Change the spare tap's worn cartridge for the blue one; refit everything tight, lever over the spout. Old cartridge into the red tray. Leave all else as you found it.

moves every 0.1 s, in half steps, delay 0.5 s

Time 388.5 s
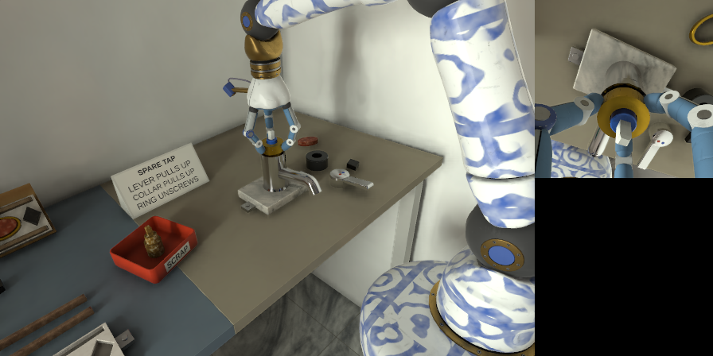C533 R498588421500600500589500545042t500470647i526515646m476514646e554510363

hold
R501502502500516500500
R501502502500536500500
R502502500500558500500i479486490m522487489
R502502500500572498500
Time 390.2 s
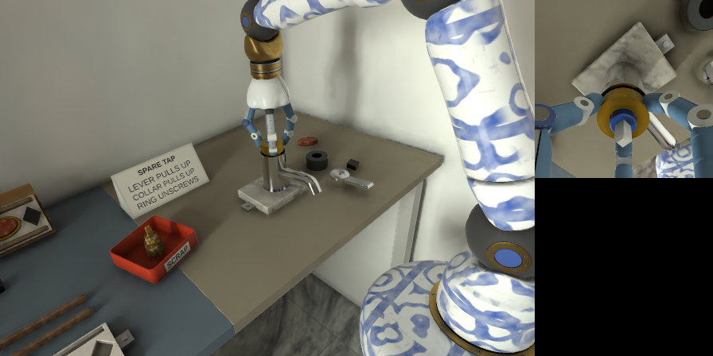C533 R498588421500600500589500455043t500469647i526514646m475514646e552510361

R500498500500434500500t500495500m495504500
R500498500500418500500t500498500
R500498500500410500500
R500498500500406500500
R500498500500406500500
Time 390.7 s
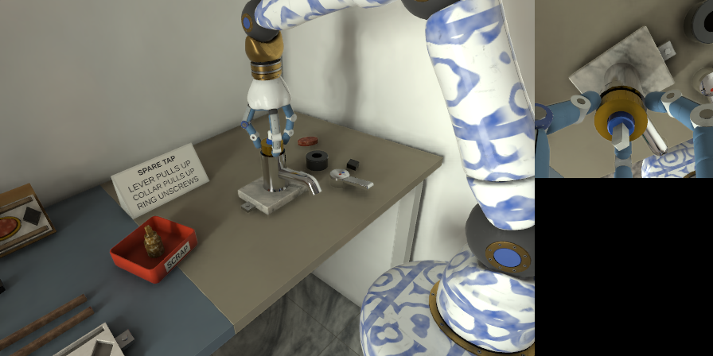C533 R498589421500600500597500476051t500465647i529516646m471516647e552510362

R500498500500406500500
R500498502500406500500t500503500i498499500m502498500e511500513
R500498502500416500500t500506500i496498500m504497500
R500498502500432500500
R500498500500460500500t500506500i496498500m505498500
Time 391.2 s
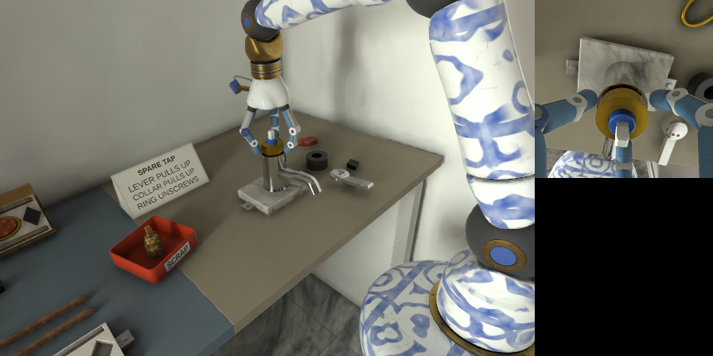C533 R498588421500600500583500556059t500463647i532518646m467519647e554510363

R502500500500486500500t500500499i496498500m505498500
Rt500500499i496498500m504498500
Ri501500500m504497500
Ri501500500m501499500
Rt500507498i491495497m508495497
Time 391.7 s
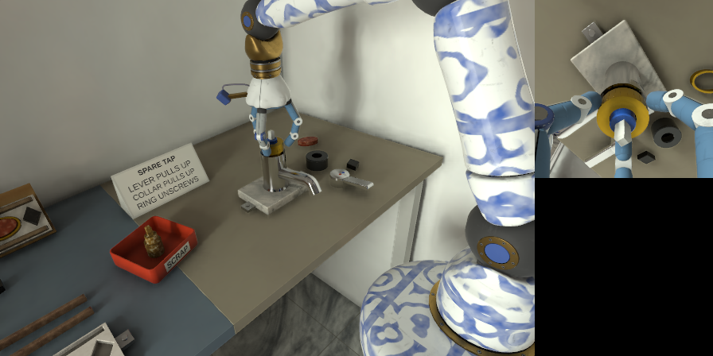C533 R498588421500600500530500595049t500467647i528516646m471516647e556510365

R500500500500514500500t500515496i481490493m516491493
R500500500500538500500t500520493i475486488m523487488
R502500500500564500500i476487489
R502500500500582500500
R502500500500590500500m521488489
R502502500500592500500i476488489
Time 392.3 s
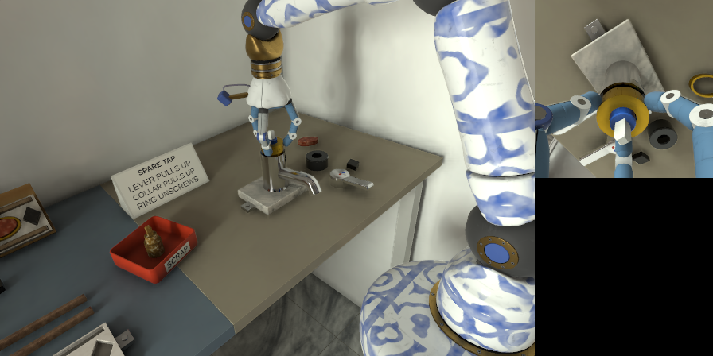C533 R498588421500600500533500594044t500468646i526515646m476514646e556510365

R502502500500588500500
R501502502500578500500i474492489m517484490
R501502502500564500500i473496489m515480490
R503502503500548500500
R502500500500532500500i473500490m513476490
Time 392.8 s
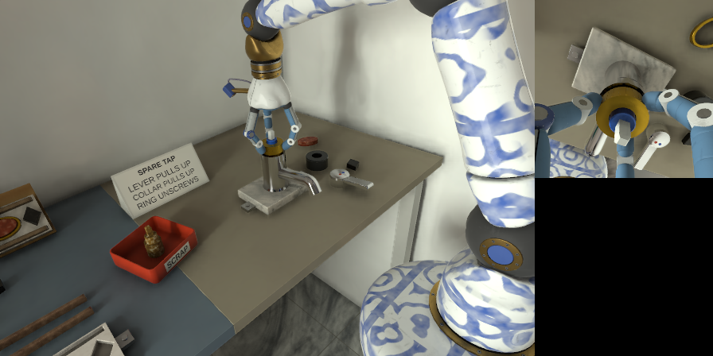C533 R498588421500600500583500555043t500468646i527513646m478516646e554510364

R502500499i473504491m512474490
Ri473505491m511472490
Ri472506491m511471489
Ri472507491m510470489
R502502499500504500500t500526488i464502484m519465481
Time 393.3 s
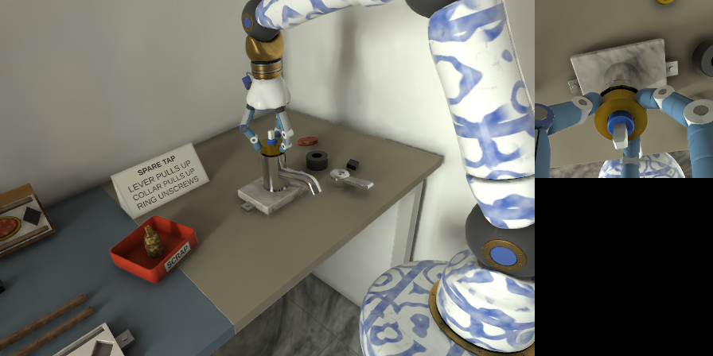C533 R498589421500600500600500501042t500468646i527506645m481521645e553510363

R502502499500506500500t501528487i463500483m521464479
R502502499500510500500t501529487m522463479
R502502499500516500500i464501483m521463479
R502502499500522500500
R500502498500524500500t501528487i464502483m520461478
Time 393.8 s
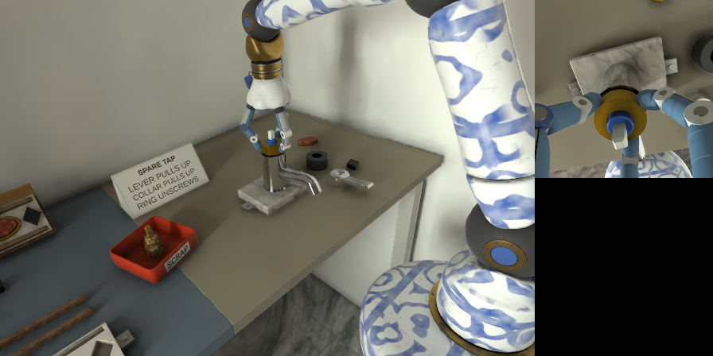C533 R498589421500600500600500498042t500468646i525508645m480519645e553510363

R500502498500520500500
Rt501528487i463504483m519460478
hold
Rt501528487i463505483
hold
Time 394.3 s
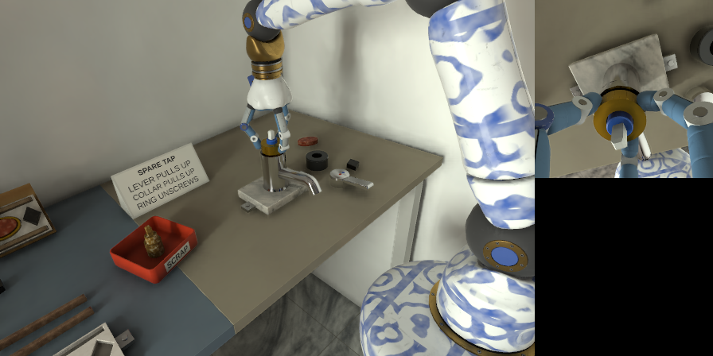C533 R498589421500600500599500486041t500468646i525508645m480519645e553510362

Rt501516495i488493495m513479491
R499504504t500501500i519486506m498501501
Rt500501500i523487507m497502501
Rt500501500i520488505m496502501
Rt500500499i511492501m496501500
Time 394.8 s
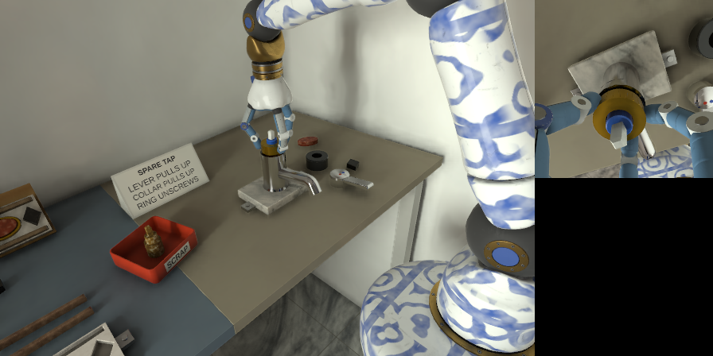C533 R499589421500600500598500483040t500467646i504525639m482518645e553510362

Rt500499499i504499500m497501500
Rt500493500i510504501m489502501
Ri509505501m487500501
R500488498i507504501m490499501
R500468498t500495500i506505500m492500500
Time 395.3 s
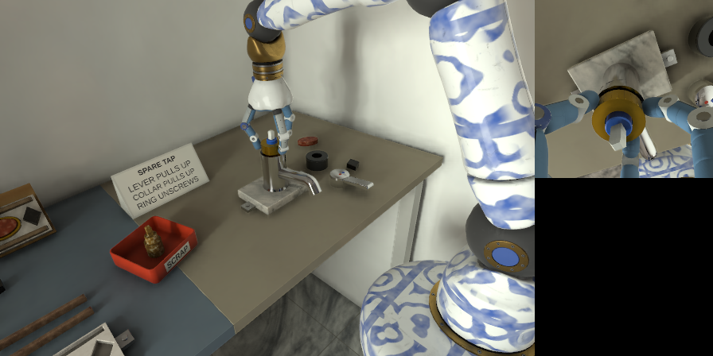C533 R499589421500600500598501481046t500465647i524514645m479521646e553510362

R500446500500496500500t500498500i505504500
R500426500498488500500
R512430511499474498500
R529454532500458498500
R552480556500440500500
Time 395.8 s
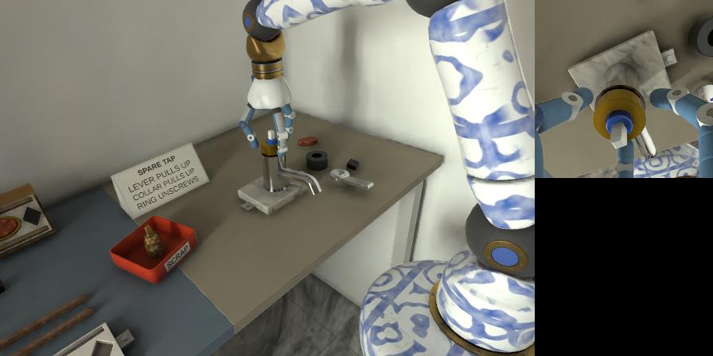C533 R499586421500600500598500481065t500457647i534519646m466521646e553510362

R571500573500422500500
R581516583500414500500
R579528583500414498500
R567552570500434498500
R549582551500466500500
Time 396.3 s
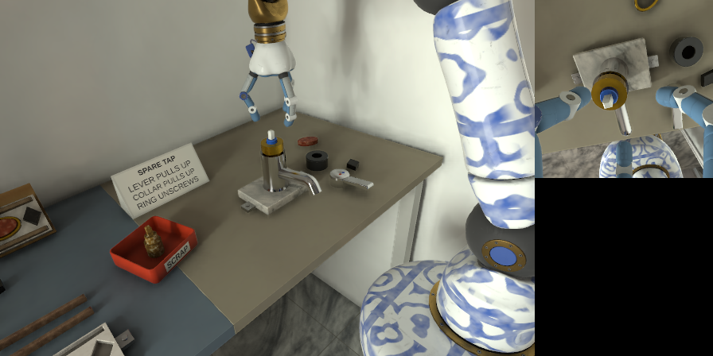C533 R505572427500600500599500512071t500456646i538521646m463522646e555510364

R530604530
R513612513
R503602503502500499500
R500580500
R499548498
